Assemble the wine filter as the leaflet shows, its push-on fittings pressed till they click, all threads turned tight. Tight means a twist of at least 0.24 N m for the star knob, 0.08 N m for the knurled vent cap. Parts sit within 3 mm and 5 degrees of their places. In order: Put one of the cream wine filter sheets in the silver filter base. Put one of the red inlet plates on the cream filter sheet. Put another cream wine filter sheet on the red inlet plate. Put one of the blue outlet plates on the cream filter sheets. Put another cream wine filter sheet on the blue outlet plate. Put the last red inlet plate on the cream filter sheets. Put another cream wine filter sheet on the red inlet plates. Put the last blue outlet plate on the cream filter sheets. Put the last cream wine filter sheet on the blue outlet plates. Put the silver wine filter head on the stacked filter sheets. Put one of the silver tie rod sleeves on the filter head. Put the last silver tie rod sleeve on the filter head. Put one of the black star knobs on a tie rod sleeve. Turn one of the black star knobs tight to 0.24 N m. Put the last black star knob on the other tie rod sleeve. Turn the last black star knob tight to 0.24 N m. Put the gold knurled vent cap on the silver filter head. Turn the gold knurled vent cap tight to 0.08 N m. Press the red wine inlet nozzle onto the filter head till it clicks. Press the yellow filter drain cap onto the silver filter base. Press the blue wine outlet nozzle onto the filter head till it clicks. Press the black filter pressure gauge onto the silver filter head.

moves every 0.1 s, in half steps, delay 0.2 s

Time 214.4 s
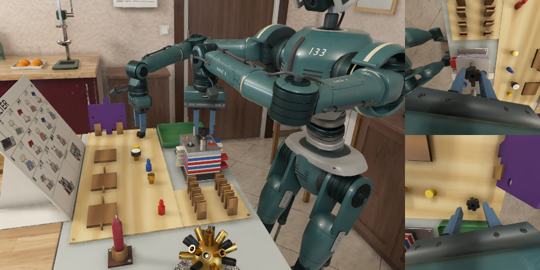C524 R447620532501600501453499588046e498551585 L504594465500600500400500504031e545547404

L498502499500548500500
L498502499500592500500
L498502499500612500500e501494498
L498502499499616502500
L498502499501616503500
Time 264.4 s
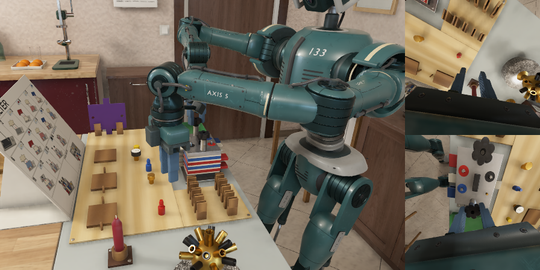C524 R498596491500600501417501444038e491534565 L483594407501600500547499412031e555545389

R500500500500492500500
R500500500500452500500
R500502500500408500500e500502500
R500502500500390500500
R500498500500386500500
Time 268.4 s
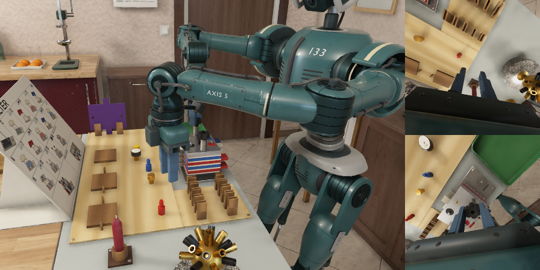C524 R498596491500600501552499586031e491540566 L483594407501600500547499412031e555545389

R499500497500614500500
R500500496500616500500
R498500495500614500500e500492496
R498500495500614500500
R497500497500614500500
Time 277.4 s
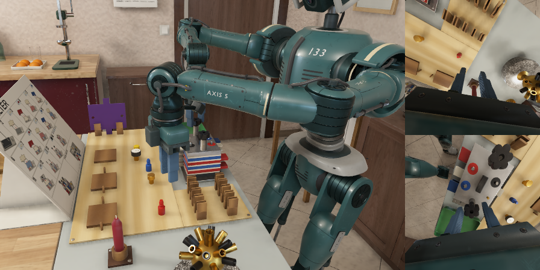C524 R498597491501600501444501417043e491535565 L483594407501600500547499412031e555545389

R500500500500416500460
R500500500500448500460
R500500500500482500462
hold
R501500498500506500500
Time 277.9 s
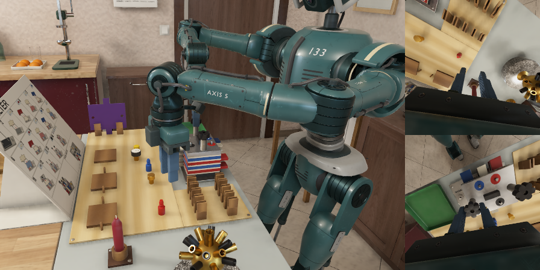C524 R498597491501600501508501400032e491536566 L483594407501600500547499412031e555545389

R501500498500540500500
R501500498500576500500
R501502498500594500500
R501502498502590501500e501488498
R499502497502558501500
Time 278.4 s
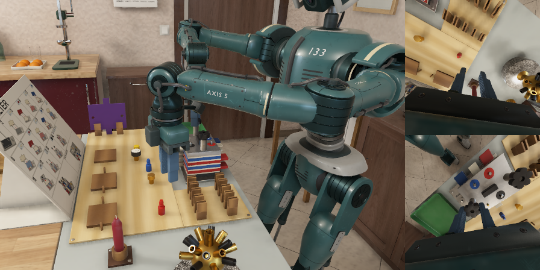C524 R498597491501600500472501404031e491536566 L483594407501600500547499412031e555545389

R499502497500524500500
hold
hold
R499500497500504500512
hold
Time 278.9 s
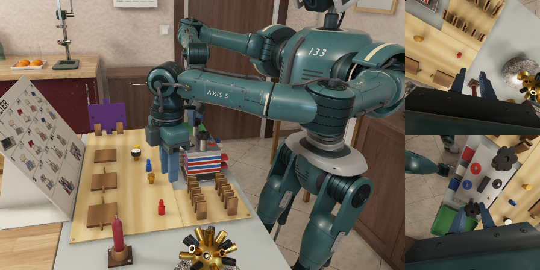C524 R498597491501600501443501418031e491535566 L483594407501600500547499412031e555545389

hold
hold
R502492501
R502476501
R499454497
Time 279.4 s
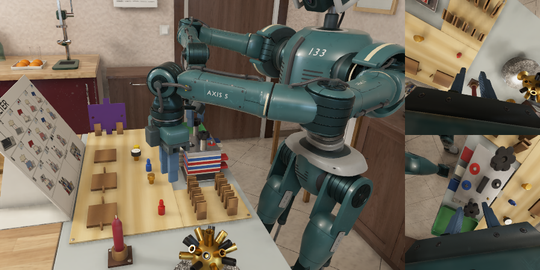C524 R498597491501600501441501419043e491535565 L483594407501600500547499412031e555545389

R495432496500498500500
R488442487500494500500
R475482469500490500500
R459524450500486500493
R444554434500484500500
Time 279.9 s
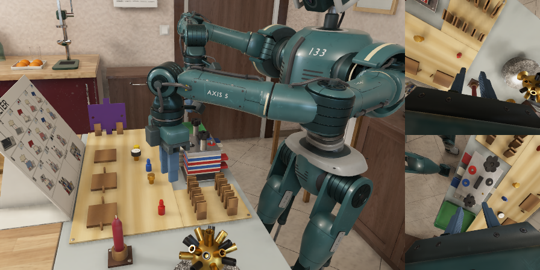C524 R496584489500600500444501417043e492530565 L483594407501600500547499412031e555545389

R437572425500484500500
R434578421500484500500e491536415
R432580421499482502500e497540411
R431578422499482502500e504542410
R439570430499484502500
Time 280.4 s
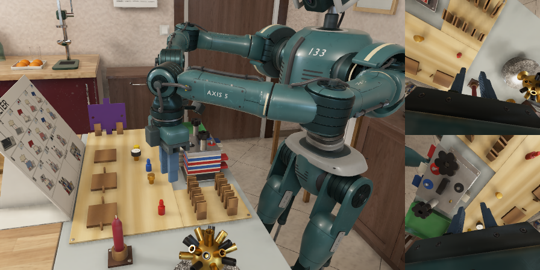C524 R479600470501600501457502410036e489537546 L483594407501600500547499412031e555545389

R449558442497486501500
R466540459497490501500
R481522478499494504500
R491510490
hold
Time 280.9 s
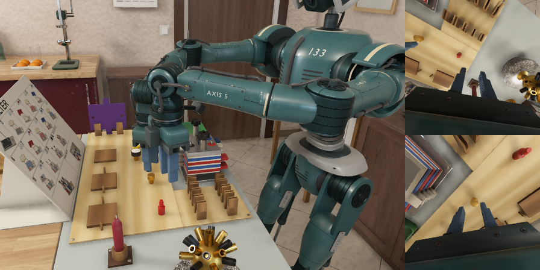C524 R466616455501600501469502405036e491548525 L483595407501600500547499412031e555545389

R498500499
R500500500500500500500
hold
R500500500
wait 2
R502508501
R504516500500498500500
R504524501
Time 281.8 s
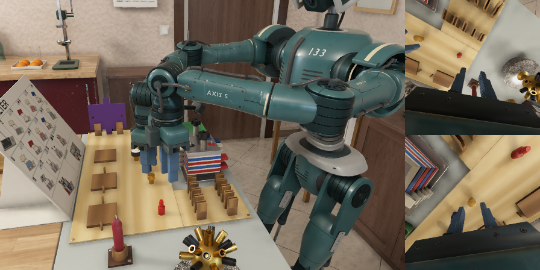C524 R466617454500600501470501405036e492549523 L483594407501600500547499412031e555545389

R504528501
R502526501
R501518498
R500510500
hold
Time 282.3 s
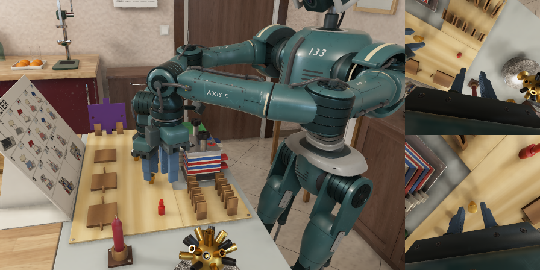C524 R466623454500600501470501405036e492552523 L483594407501600500547499412031e555545389

hold
R500500500500500500464
hold
hold
hold
hold
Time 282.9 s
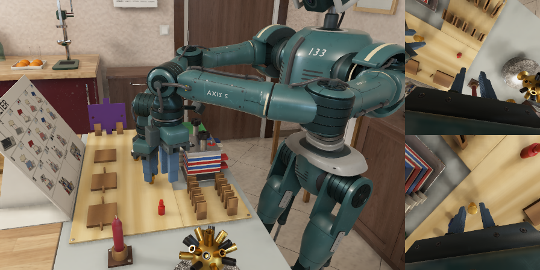C524 R466624454500600501470501404027e492553523 L483594407501600500547499412031e555545389

hold
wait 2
R500484500500498500500
R500462500500492500500
R501432503500472500500
R505414504501450498500e496452511 Le502500501
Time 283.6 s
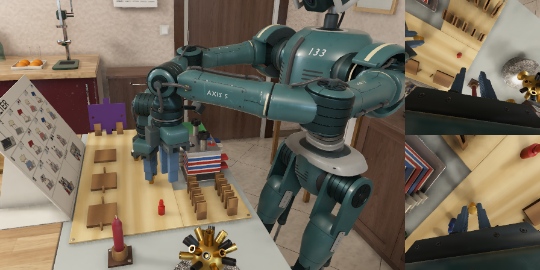C524 R467623454500600501471501404020e492552523 L483595407501600500547499412031e555545389

R514422514501428498500e494456521
R522442526500414500500e491468540
R534466541500408500500e489478551
R542482552500406500500e489484562
R549488557501404498500
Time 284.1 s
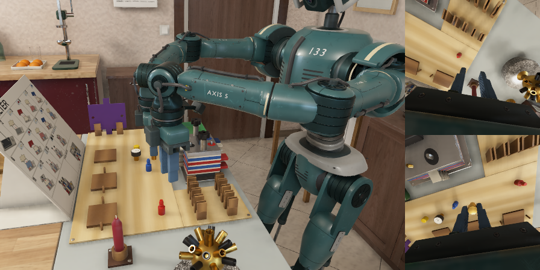C524 R469604457500600501524501403020e490542529 L483594407501600500547499412031e555545389

R552488560503404499500
R552486560502404501500
R551486558500406500500e501490560
R545490551501412498500
R536492541501422498500
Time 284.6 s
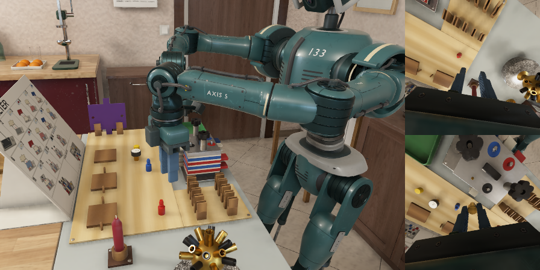C524 R483599473500600501592501460020e488540547 L483594407501600500547499412031e555545389

R524496526501446498500
R513498516501470498500
R504498506502488501500
hold
R501500498500500500500
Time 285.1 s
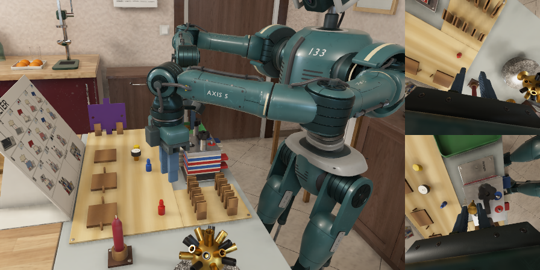C524 R491597482501600501598499520020e489539557 L483594407501600500547499412031e555545389

hold
hold
R499504502
R499510502
R502514501
R502516501
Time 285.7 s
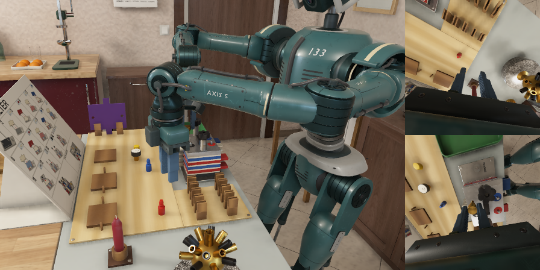C524 R491598482500600501598500521020e489539557 L483594407501600500547499412031e555545389

R500514500
R500510500500508500500
R500506500500548500500
R500502500500592500500e501492498
R500502500500610500500
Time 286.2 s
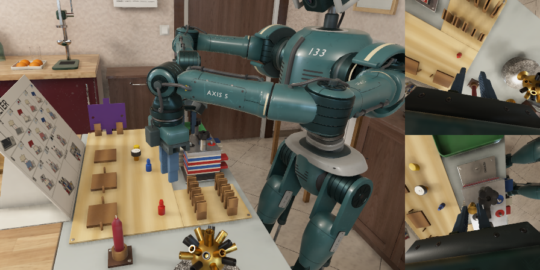C524 R492601483500600501598500519020e489541557 L483594407501600500547499412031e555545389

R500502500500614500500
R500502500500614500500
R500502500500614500500e500496500
R500502500500614500500
R500502500500606500500
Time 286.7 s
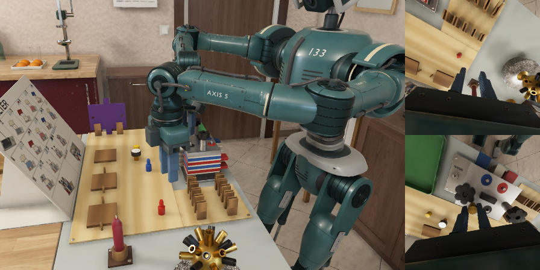C524 R492601483500600501570500428020e489540557 L483594407501600500547499412031e555545389

R500502500500564500500e501494498
R500502500500520500500
hold
hold
R500502500500452500510
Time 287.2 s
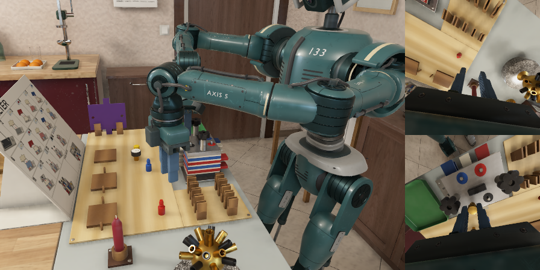C524 R492601483500600501505501400020e489539557 L483595407501600500547499412031e555545389

R500502500500404500507
R500502500500388500500
R498500499500386500500e500500500
R500500500500386500500
R500500500500386500500
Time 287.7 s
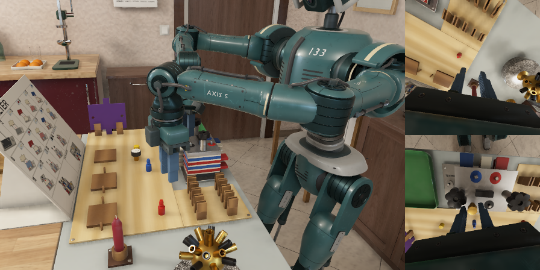C524 R492602483501600501558501419027e489540557 L483595407501600500547499412031e555545389

R500500500500386500500e500500500
R500500500500394500500
R500500500500434500500
R500500500500486500473
R500500500500544500500
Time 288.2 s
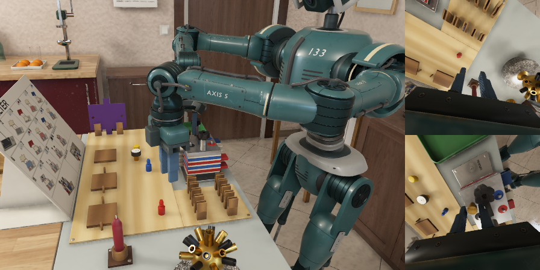C524 R492602483500600501599499512027e489541557 L483594407501600500547499412031e555545389

R500500500500590500500
R500500500500610500500e501492498
R500500500500614500500
R500500500500614500500
R500500500500614500500
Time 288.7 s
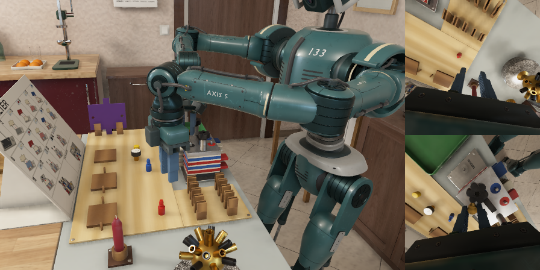C524 R491602482500600501589500455020e489540557 L483595407501600500547499412031e555545389

R500500500500614500500e501490498
R500500500500606500500
R500500500500566500500
R500500500500516500510
R500500500500456500507
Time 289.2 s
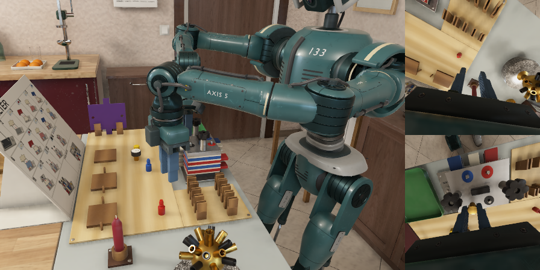C524 R491602483500600501515501401020e489539557 L483594407501600500547499412031e555545389

R500500500500408500500
R500500500500390500500e500502500
R500500500500386500500
R500500500500386500500
R500500500500388500500e500500500
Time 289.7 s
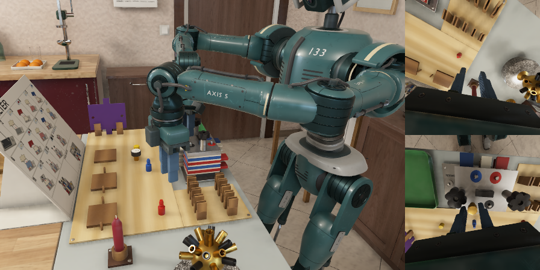C524 R491602483501600501567500425027e489540557 L483595407501600500547499412031e555545389

R500500500500386500500
R500500500500394500500
R500500500500434500500
R500500500500484500473
R500500500500544500500
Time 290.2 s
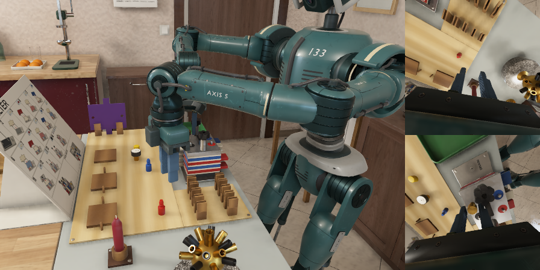C524 R492602482501600501599499511027e489541557 L483594407501600500547499412031e555545389

R500502500500592500500e501490498
R500502500500610500500
R500502500500612500500
R500502500500614500500
R500500500500614500500e501492498
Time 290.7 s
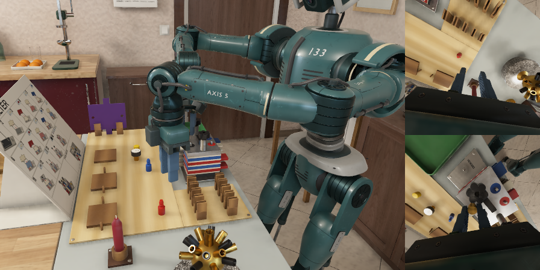C524 R492602483501600501589500455020e489540557 L483594407501600500547499412031e555545389

R500500500500614500500
R500500500500606500500
R500500500500566500500
R500500500500516500510
R500500500500456500507
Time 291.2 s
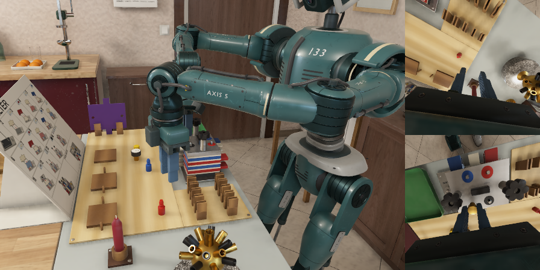C524 R492602483500600501515501401020e489539557 L483594407501600500547499412031e555545389

R500500500500408500500e500500500
R500500500500390500500
R500500500500388500500
R500500500500386500500e500502500
R500500500500386500500
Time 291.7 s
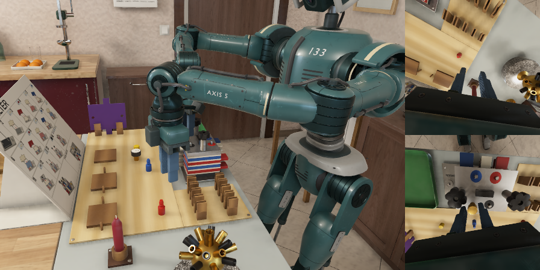C524 R492602483500600501558500419027e489540557 L483594407501600500547499412031e555545389

R500500500500386500500
R500500500500394500500e500502500
R500500500500434500500
R500500500500484500473
R500502500500544500500
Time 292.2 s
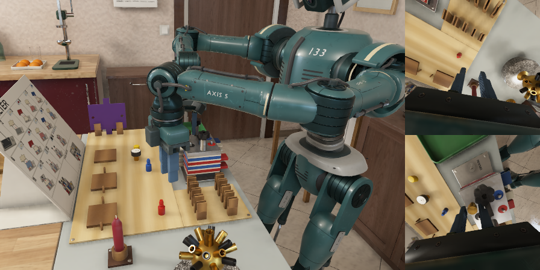C524 R492602483501600501599499511027e489541557 L483595407501600500547499412031e555545389

R500502500500592500500
R500502500500610500500e501492498
R500502500500614500500
R500502500500614500500
R500502500500614500500
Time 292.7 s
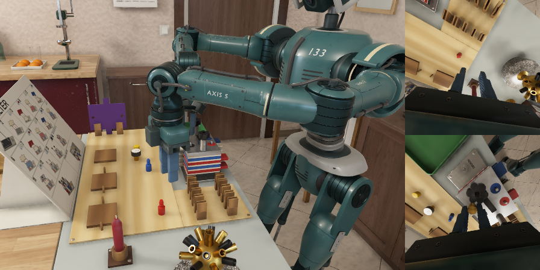C524 R492602483501600501594500465020e489540557 L483594407501600500547499412031e555545389

R500502500500614500500e500496500
R500502500500606500500
R500502500500566500500
hold
R500500500500504500500
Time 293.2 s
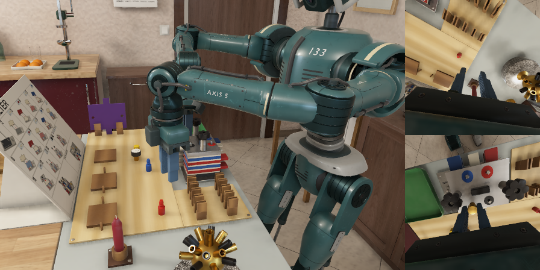C524 R491602483500600501514501401020e489539557 L483594407501600500547499412031e555545389

hold
hold
R500500500500452500510
R500500500500402500507e500502500
R500500500500388500500
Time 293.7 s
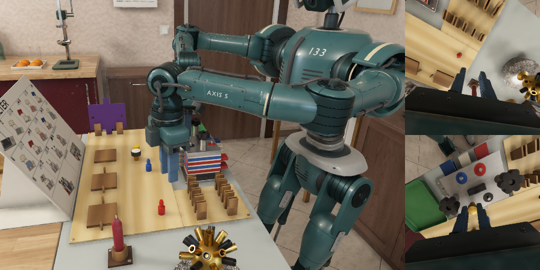C524 R491602483500600501509501400020e489540557 L483595407501600500547499412031e555545389

R500500500500388500500e500502500
R500500500500386500500
R500500500500386500500e500500500
R500500500500386500500
R500500500500394500500
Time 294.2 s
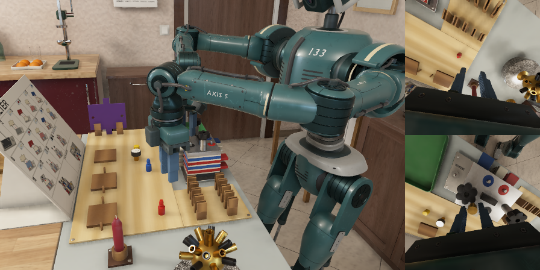C524 R492602483500600500587500450027e489541557 L483595407501600500547499412031e555545389

R500500500500434500500
R500502500502484501473
R500500500502544501500e500492500
R500500500500590500500
R500500500500610500500
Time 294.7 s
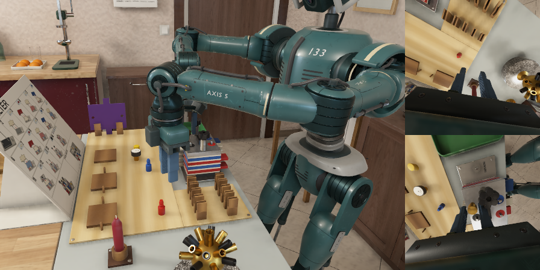C524 R492602483501600501599499514021e489541557 L483594407501600500547499412031e555545389

R500500500500614500500e501492498
R500500500500614500500
R500500500500614500500
R500500500500614500500
R500500500500606500500
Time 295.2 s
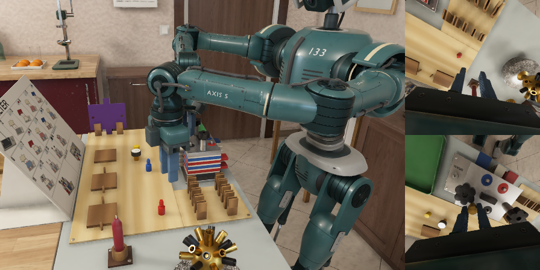C524 R492602483501600501570500429020e489540557 L483594407501600500547499412031e555545389

R500500500500566500500e501494498
R500500500500516500510
R500500500500456500507
R500500500500408500500
R500500500500390500500e499504502
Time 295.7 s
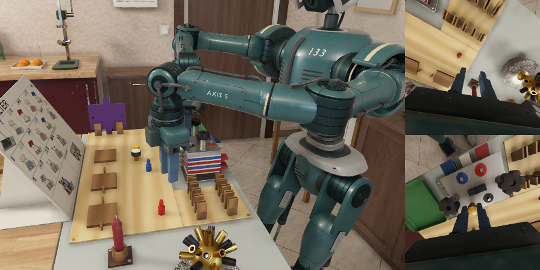C524 R492602483501600501506501400021e489539557 L483595407501600500547499412031e555545389

R500500500500388500500
R500500500500386500500e500500500
R500500500500386500500
R500500500500386500500
R500500500500394500500e500498500
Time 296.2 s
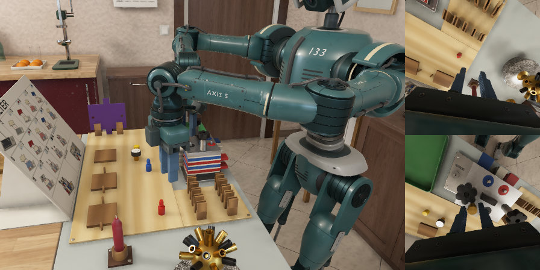C524 R492602483501600501587500451027e489540557 L483595407501600500547499412031e555545389

R500500500500434500500
R500500500500484500473
R500500500500544500500
R500500500500592500500
R500500500500610500500
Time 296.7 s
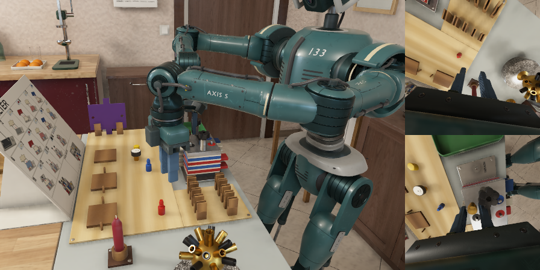C524 R492602483501600501598499520026e489541557 L483594407501600500547499412031e555545389

R500500500500614500500e501492498
R500500500500614500500
R500500500500614500500
R500500500500614500500
R500500500500606500500e501494498
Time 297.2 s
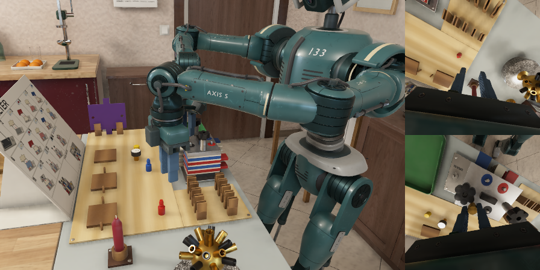C524 R492602483501600501562500422020e489540557 L483594407501600500547499412031e555545389

R500500500500566500500
R500500500500516500510
R500500500500456500507
R500500500500408500500
R500500500500390500500e499504502
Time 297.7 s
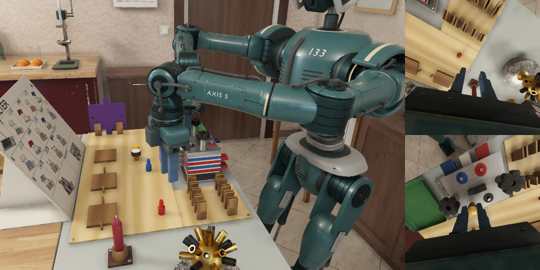C524 R491602483501600501507501400021e489539557 L483595407501600500547499412031e555545389

R500500500500388500500
R500500500500386500500e500500500
R500500500500386500500
R500500500500386500500
R500500500500394500500e500498500
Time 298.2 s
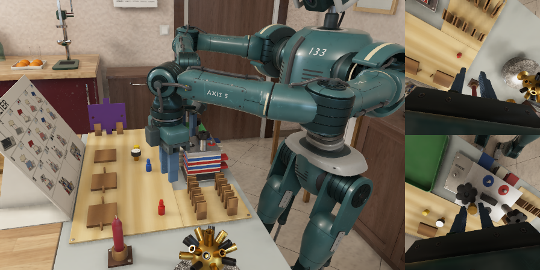C524 R492602483501600501587500451027e489541557 L483595407501600500547499412031e555545389

R500500500500434500500
R500500500500484500473
R500500500500544500500
R500500500500592500500
R500500500500612500500
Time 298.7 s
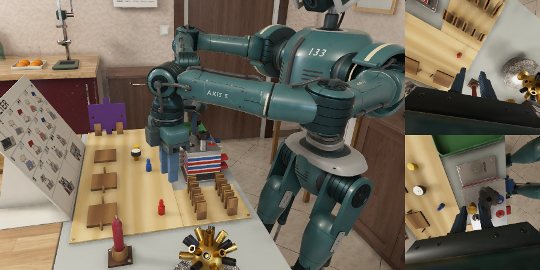C524 R492602483501600501598499520022e489541557 L483594407501600500547499412031e555545389

R500500500502614501500e500494500
R500500500502614501500
R500500500500614500500
R500500500500614500500e501492498
R500500500500604500500
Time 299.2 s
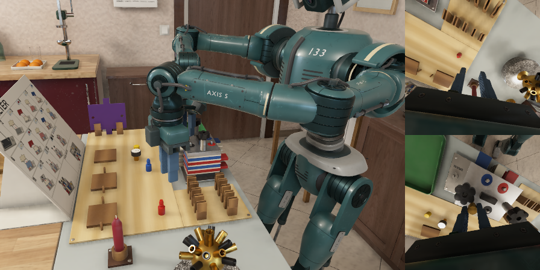C524 R492602483501600501570500429020e489540557 L483594407501600500547499412031e555545389

R500500500500566500500
R500500500500524500500
hold
hold
R500500500500452500510
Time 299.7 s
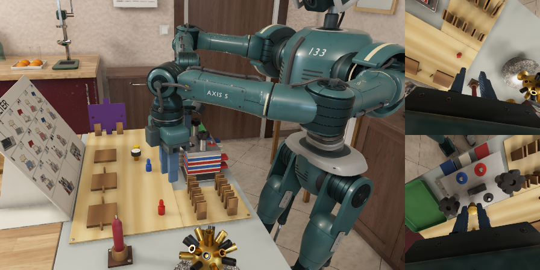C524 R491602483501600501505501400020e489539557 L483595407501600500547499412031e555545389

R500500500500404500507
R500500500500388500500e500500500
R500500500500386500500
R500500500500386500500
R500500500500386500500e499504502
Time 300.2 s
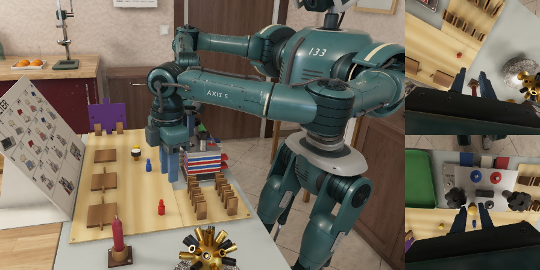C524 R492602483501600501567500425027e489540557 L483595407501600500547499412031e555545389

R500500500500386500500
R500500500500394500500
R500500500500434500500
R500500500500486500473e501492498
R500500500500544500500
